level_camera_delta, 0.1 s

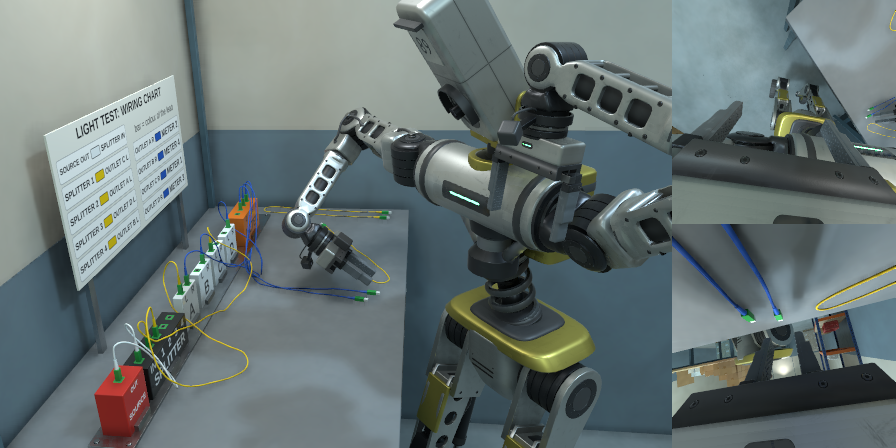R 55 677 1285, 79 58 -20, 24 0 97, 30. L 258 339 809, -10 100 0, -50 -5 86, 110. Base. Camera 726, -1 39 92, 100 3 0

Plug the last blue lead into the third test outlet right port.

R500508499500500500492 L500500500 B500500500
